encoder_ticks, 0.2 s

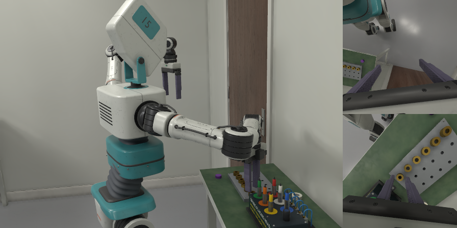R joints 74 70 -81 116 -97 88 -59, 395 -325 54, 0 0 -100, 97 26 0, 37. L joints -21 133 50 107 134 -95 46, 360 255 343, 0 0 -100, 0 100 0, 128. Torso joints 386. Base. Camera -417 -1294 652, 43 87 -23, 89 -45 -5
2892,2840,1130,3363,941,3044,1374,37,1807,3557,2616,3271,3571,967,2571,128,386,0,0,2048

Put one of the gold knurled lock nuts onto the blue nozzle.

2897,2840,1110,3363,937,3030,1376,37,1807,3558,2616,3269,3572,966,2571,128,385,0,0,2048
